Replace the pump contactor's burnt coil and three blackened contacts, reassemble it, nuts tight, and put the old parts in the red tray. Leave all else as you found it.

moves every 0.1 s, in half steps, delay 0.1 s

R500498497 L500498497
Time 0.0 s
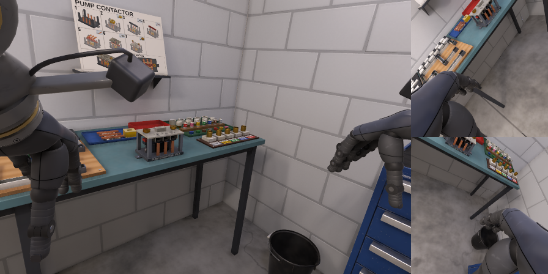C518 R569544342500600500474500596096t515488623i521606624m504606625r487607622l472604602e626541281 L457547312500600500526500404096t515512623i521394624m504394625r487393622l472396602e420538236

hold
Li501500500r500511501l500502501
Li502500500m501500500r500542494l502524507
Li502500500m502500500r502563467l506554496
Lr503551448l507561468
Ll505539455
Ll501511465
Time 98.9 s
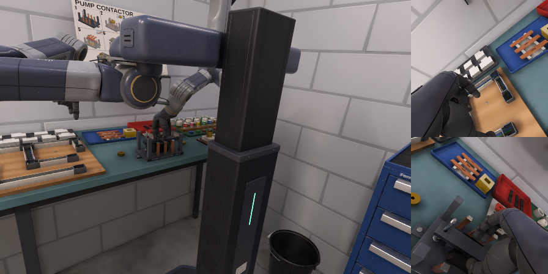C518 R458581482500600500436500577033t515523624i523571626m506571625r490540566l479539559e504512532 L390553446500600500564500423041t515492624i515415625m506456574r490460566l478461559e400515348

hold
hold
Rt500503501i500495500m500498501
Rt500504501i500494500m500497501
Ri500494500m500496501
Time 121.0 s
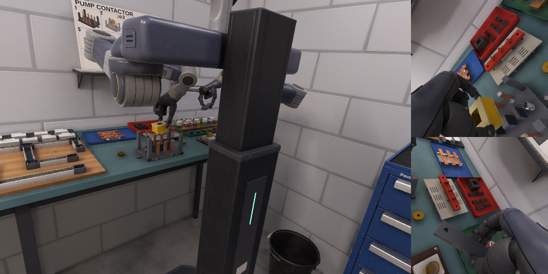C518 R506553542499600500404500527018t514529625i524562625m506563625r490543556l478542551e598527508 L461569485483598487563500422029t517483624i516424625m506455563r490457556l478458551e414498457

L500532494e505512509
Le498506501
L500498497
hold
hold
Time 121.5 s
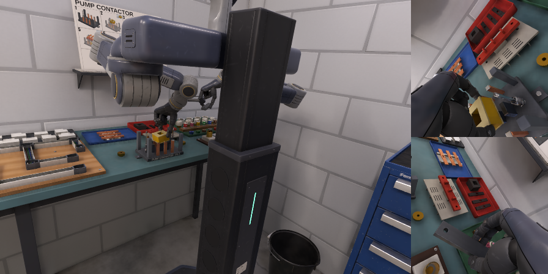C518 R505553542500600500404500527018t514529625i524562625m506563625r490543556l478542551e598527508 L461575484483598486563500423028t517483624i516424625m506455563r490457556l478458551e414499458

Rt503526491 L502500499495500504500t500471493
L502502499492502509500
L502502499491502511500
L502502499491502511500
L502502499491502511500e523488512
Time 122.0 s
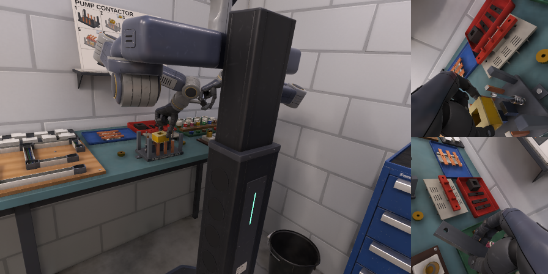C518 R505553542500600500404500527018t514529625i524562625m506563625r490543556l478542551e598527508 L461576484478596482563500422029t516483624i516424625m506455563r490457556l478458551e417500460

L502502499492502509500
L502500499e515490505
hold
hold
Rt504526490
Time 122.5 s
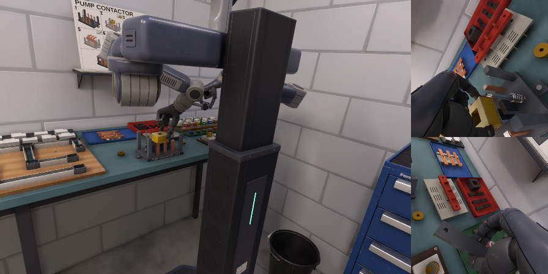C518 R506553542499600500404500527018t514529625i524562625m506563625r490543556l478542551e598527508 L461577485472593477562499421029t516483624i516424625m506455563r490457556l478458551e422498462

L500498497
L500500497500498503500
L500504497500496506500
L502510496
L502514496
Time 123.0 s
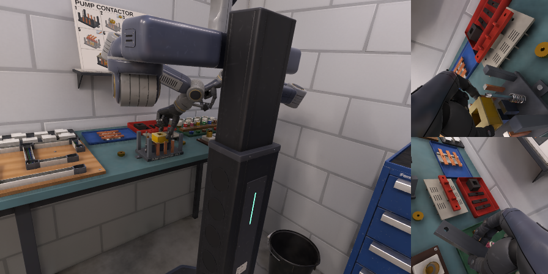C518 R505553542500600500404500527018t515529624i524562625m506563625r490543556l478542551e598527508 L461577485470593476563500422029t516483624i516424625m506455563r490457556l478458551e423498463

L500508497
hold
L500498497
hold
L500498497502500499500
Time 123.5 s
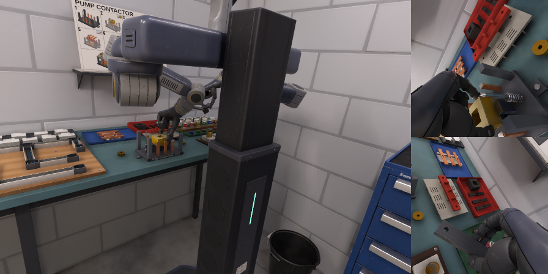C518 R505553542500600500404500527018t515529624i524562625m506563625r490543556l478542551e598527508 L461579484470592476563501423029t516483624i516424625m506455563r490457556l478458551e424500464

L499500496506500495500
L496504495509500489500
L496506495511500485500
L498506494512500484500
L498506494514500483500e470500481
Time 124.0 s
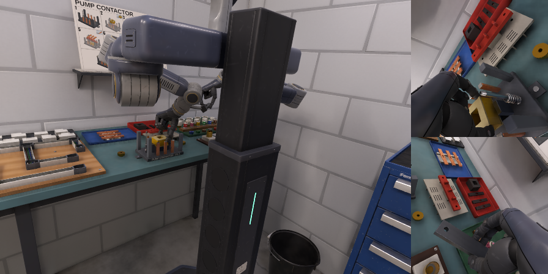C518 R505553542499600500404500527018t515529624i524562625m506563625r490543556l478542551e598527508 L461581484479596483563500423029t515483624i516424625m506455563r490457556l478458551e418501461

L498506494512500484500
L499504496514500485500
L499506496514500485500
L496506495512500484500
L496508495511500485500
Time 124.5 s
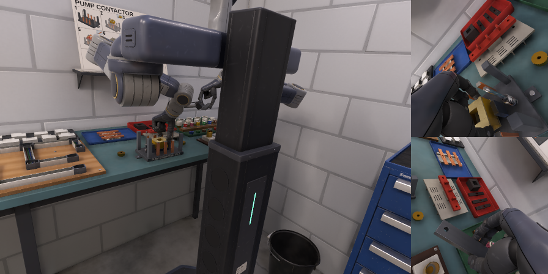C518 R505553542499600500404500527018t515529624i524562625m506563625r490543556l478542551e598527508 L461583484492599494563501423029t514483624i515424625m506455563r490457556l478458551e412502457

L499514496508500491500e486508491
L500518497505500496500t503471492e497508500
L500510497
L500502497
hold
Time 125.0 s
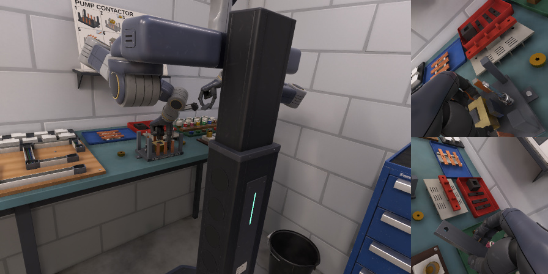C518 R506553542499600500404500527018t515529624i524562625m506563625r490543556l478542551e598527508 L461587484499600500564501423028t515483624i515424625m506455563r490457556l478458551e408504455

hold
L500500497t501485497i501515497
Lt500500501i500501500
Lt500501500i500498500
Lt500502500i500497500
Lt500503499i500497500
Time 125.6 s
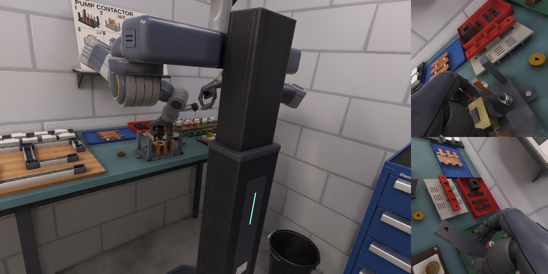C518 R506553542499600500404500527018t515529624i524562625m506563625r490543556l478542551e598527508 L461587484499600500564501423032t515485625i515422626m506455563r490457556l478458551e408504455

Lt500507500i500493500m500501503r500501502l500501501
Lm500500506r500500504l501502505
Lt500504500i500497500m500500506r500501504l500501504
Lt500501500m500500506l501502504
Lm500501505r500503504l500501504
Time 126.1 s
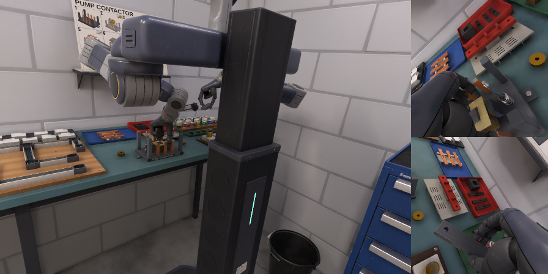C518 R505553542500600500404500527018t515529624i524562625m506563625r490543556l478542551e598527508 L461587484499600500564501423042t515492624i515415625m506456568r490457560l478460554e408504455

L500480497t500499500m500501504r500502504l501501504
L500444497r500501504l500499503
L496416495r500500502l500500502e487446469
L492402491r500500502l500500501e483442459
L472412480t500492500i500508500e460462439
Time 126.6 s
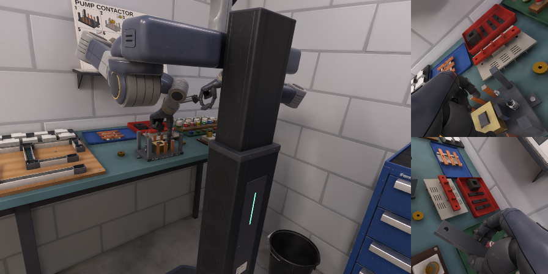C518 R505553542499600500404500527018t515529624i524562625m506563625r490543556l478542551e598527508 L461576484499600500564501423040t515491624i515415626m506457574r490460565l478461559e406498451

L439438463t500488500i500511500e430498413
R490498485500502500500 L413462451t500489500i500512500e415520386
R473500465500508500500 L403478446t500490500i500513500e419524364
R457504442500516500500 L402484445t500491500i500506500e431544350
R447508427500520500500 L402484445i500506500e446566340
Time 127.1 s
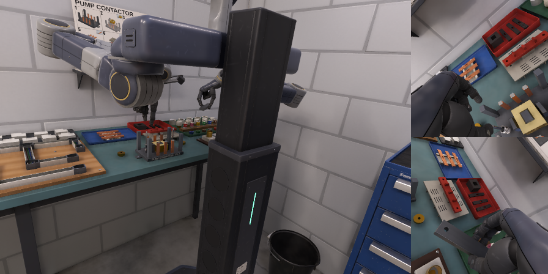C518 R503554539499600500404499530018t515529624i524562625m506563625r490543556l478542551e598526509 L443561475500600500563501423021t515479624i515429626m506457574r490460566l478461560e389496425

R442510421501522502500 L401484443t501495499i501509498r500500499l501500499
R441510419501524502500 L401486443t500499500i500502500r500499500l501500500e498556324
R441510419500524500500 L402486445t501494498i501507498r500500499l500500499e522558336
R439510418500524500500 L402486445t501486496i502512496m500500497r500500497l500500498e542552350
R439510421498524501500 L402486445t500501500i500497500m500500501r500500501l500500501e555542365
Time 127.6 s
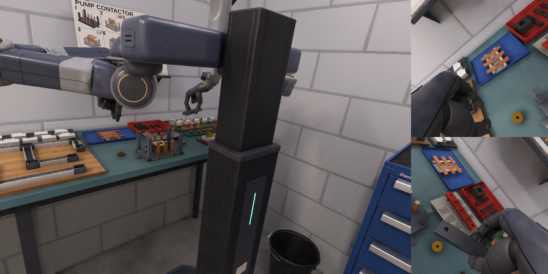C518 R485558517500600501414499550018t515529624i524562625m506563625r490543556l478542551e581511525 L414556459500600500564501423007t515470623i516439624m506457574r490460565l479461559e386515371

R439510421500524503500e337468578 L402484445t499505502l500500501
R441510419500526503500e307478561 L411484450i498490503r500500502
R439510418498526501500e293470533 L429488461
R439512421500524500500e293474502 L455494473
R441512419500522500500e305482473 L483496486
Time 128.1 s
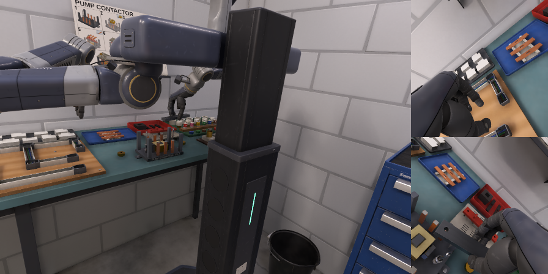C518 R468561495499600501427498569018t515529624i524562625m506563625r490543556l478542551e531503538 L390553447500600500564501423011t515472624i515434626m507457574r490460566l478461560e398523350

R451516428498520501500e344496461 L499498496
R467524449498514501500e396506463
R484522472500508500500e442514479
R496510490e478510493
Re497502500
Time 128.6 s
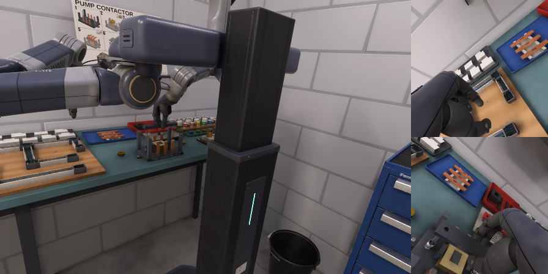C518 R458567482499600502437498578018t515529624i524562625m506563625r490543556l478542551e505504531 L389553446499600500564501423011t515472624i515434626m507457574r490460566l478461560e399523350

hold
hold
hold
hold
R506498500 L506498500
L507498502
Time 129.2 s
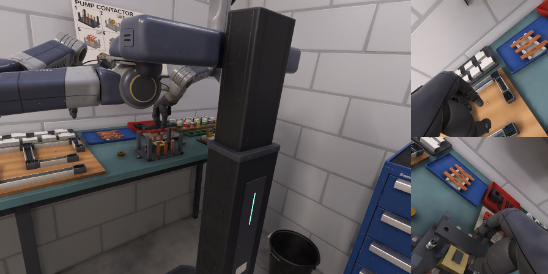C518 R458567482499600501437498578018t515529624i524562625m506563625r490543556l478542551e505504531 L389553446499600500564501423011t515472624i515434626m507457574r490460566l478461560e399523350

hold
hold
hold
R500500500497500500500
R500506500
R502512499
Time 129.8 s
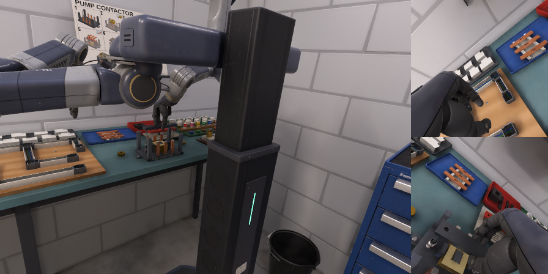C518 R458568482499600500437499578018t515529624i524562625m506563625r490543556l478542551e506505531 L390553446499600500564501423011t515472624i515434626m507457574r490460566l478461560e398523350

R502514499
R503508500
hold
hold
hold
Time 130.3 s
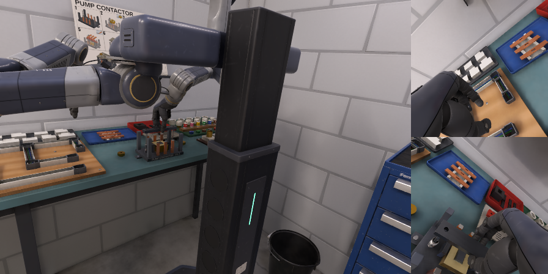C518 R458570482499600500437499578018t515529624i524562625m506563625r490543556l478542551e505506531 L390553447499600500564501423011t515472624i515434626m507457574r490460566l478461560e398523350

R503500500
R501502502
R503502497
R506502495
R504502499
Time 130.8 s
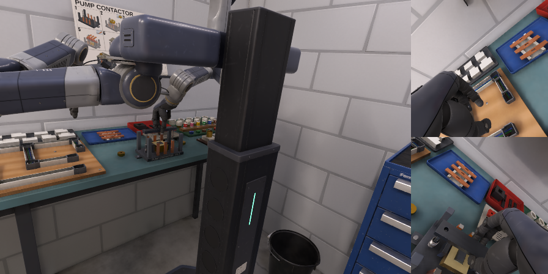C518 R457571482499600500437499578018t515529624i524562625m506563625r490543556l478542551e505507531 L390553447499600500564501423011t515472624i515434626m507457574r490460566l478461560e398523350

R503500503
R503500500
R503500495
R502500496
R503500500
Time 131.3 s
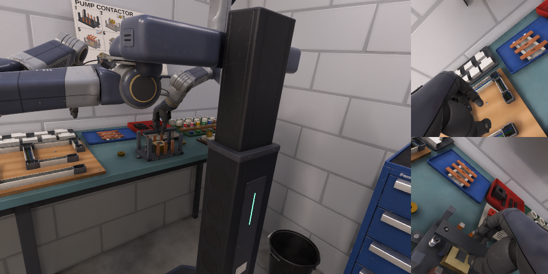C518 R458572482499600500437499578018t515529624i524562625m506563625r490543556l478542551e504507531 L390553447499600500564501423011t515472624i515434626m507457574r490460566l478461560e398523350

R503498500
hold
hold
R503514500e499500498
R503532500e496510501
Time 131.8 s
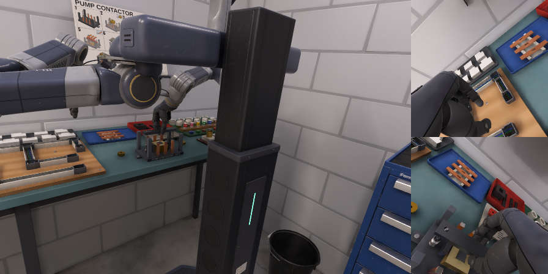C518 R458573482499600500437499578018t515529624i524562625m506563625r490543556l478542551e504508531 L390553446499600500564501423011t515472624i515434626m507457574r490460566l478461560e398523350

R502538499e493520501
R503534500e494520500
R503524500e497514500
R503512500e500504503
hold
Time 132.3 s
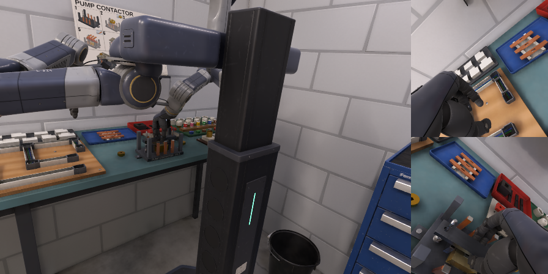C518 R458582482499600500437499578018t515529624i524562625m506563625r490543556l478542551e503512531 L390553447499600500564501423011t515472624i515434626m507457574r490460566l478461560e398523350

hold
R503498497
hold
Rt503520494i498489497m499491497
R503498500t501507499i499496499m500497499
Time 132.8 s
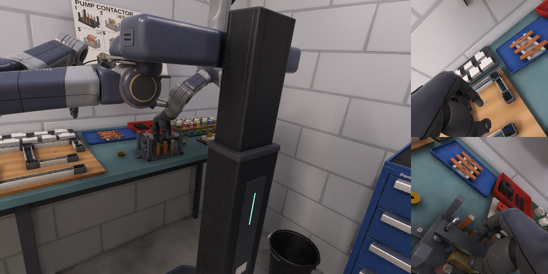C518 R458582482499600500437499578018t515529624i524562625m506563625r490543556l478542551e502512531 L390553447499600500564501423011t515472624i515434626m507457574r490460566l478461560e398522350

Rt500499500i500501500m500501500
Rt500498500i500502500m500502500
Rt500497500i500503500m500503500
Rt500497500i500504500m500504500
Rt500495500i500506500m500506500r500499502l500498503
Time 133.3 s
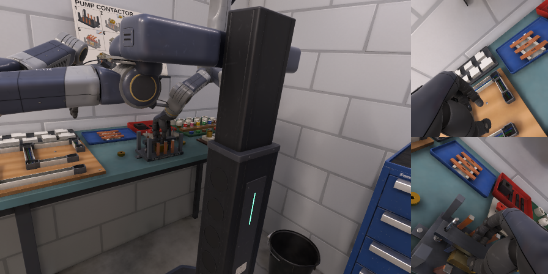C518 R458582482499600500437499578023t515526625i523565626m506565626r490543556l478542551e502512531 L390553446499600500564501423011t515472624i515434626m507457574r490460566l478461560e398522350

Rt500497500m500506500r500498506
Rm500506500r500499504l501498506
Rm501506501r500499503l501500504
R500496500m501506501r500500502l501500502
R500476500m501506501l500500502
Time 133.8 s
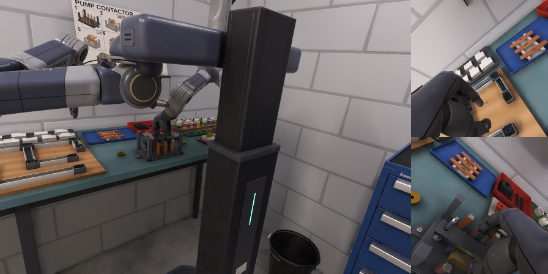C518 R458582482499600500437499578032t515522625i523571626m506568625r490541561l479540556e502512531 L390553446499600500564501423011t515472624i515434626m507457574r490460566l478461560e398522350

R498452501m501506501r500500502
R501430507m500502500r500500502l500500502e527460506
R503424519t500498500i500502500r500500502e542456511
R499448548m500499500r500500502l500500501e569474525
R494482579499498498500t500499500m500499500e591496532
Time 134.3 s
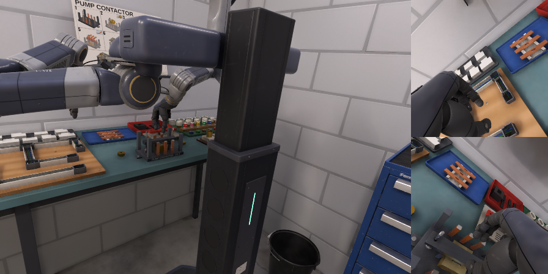C518 R457567485499600500437499578036t515522625i523572626m507574625r490541564l478540559e512503534 L389553446499600500564501423011t515472624i515434626m507457574r490460566l478461560e398523350

R493504593e597506530
R492514594r500499501l501499501e588512522
R491518593501498502500e578516514
R491520593e569516509
R492520592e558518506
